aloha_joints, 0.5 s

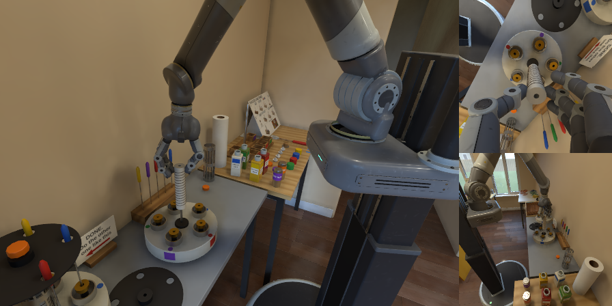R joints -19 33 -27 117 20 38 -50, 547 -34 288, 6 1 -100, 98 18 6, 26, tips 0 -25 176, 30 34 178, 0 25 180, -30 34 178. Torso joints 934. Base. Camera 369 643 677, 3 -90 -44, -100 -6 5
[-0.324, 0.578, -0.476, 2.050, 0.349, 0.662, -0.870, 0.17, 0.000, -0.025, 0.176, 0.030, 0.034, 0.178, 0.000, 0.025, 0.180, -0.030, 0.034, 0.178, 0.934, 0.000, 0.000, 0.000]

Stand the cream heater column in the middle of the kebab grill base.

[-0.226, 0.698, -0.360, 2.045, 0.484, 0.506, -0.918, 0.07, 0.000, -0.017, 0.174, 0.030, 0.034, 0.178, 0.000, 0.010, 0.175, -0.030, 0.035, 0.178, 0.934, 0.000, 0.000, 0.000]
